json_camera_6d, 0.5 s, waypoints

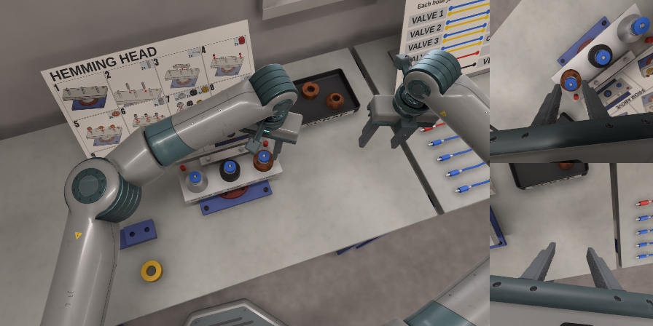R 319 -51 860, -1 38 92, 100 3 -1, 66. L 47 -28 865, -1 38 92, -97 -24 9, 42. Base. Camera 959, 0 -38 -93
{"right": {"position": [0.319, -0.051, 0.860], "rotation": [0.033, -0.924, 0.381, 0.999, 0.033, -0.005], "gripper": 0.066}, "left": {"position": [0.047, -0.028, 0.865], "rotation": [-0.256, 0.893, -0.370, -0.967, -0.239, 0.092], "gripper": 0.042}, "base": [0.000, 0.000, 0.000]}

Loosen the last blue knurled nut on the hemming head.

{"right": {"position": [0.319, -0.051, 0.860], "rotation": [0.033, -0.924, 0.381, 0.999, 0.034, -0.005], "gripper": 0.066}, "left": {"position": [0.048, -0.018, 0.885], "rotation": [-0.255, 0.894, -0.369, -0.967, -0.238, 0.092], "gripper": 0.042}, "base": [0.000, 0.000, 0.000]}
